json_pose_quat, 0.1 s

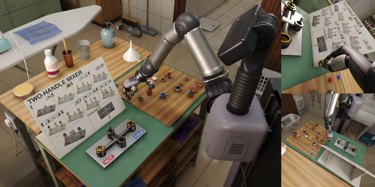R 451 -336 109, 8 1 -100, 99 14 8, 0, tips 13 31 104, 14 47 105, 5 37 58, -8 35 51. Base. Camera 302 625 1000, 7 -74 -67, -100 -9 -1
{"arm": {"position": [0.451, -0.336, 0.109], "rotation": [0.029, 0.656, 0.753, 0.030], "gripper": 0.000, "thumb": [0.013, 0.031, 0.104], "index": [0.014, 0.047, 0.105], "middle": [0.005, 0.037, 0.058], "ring": [-0.008, 0.035, 0.051]}, "base": [0.000, 0.000, 0.000]}

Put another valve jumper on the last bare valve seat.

{"arm": {"position": [0.436, -0.261, 0.109], "rotation": [0.025, 0.606, 0.795, 0.031], "thumb": [0.013, 0.035, 0.103], "index": [0.015, 0.042, 0.104], "ring": [-0.008, 0.034, 0.051]}}
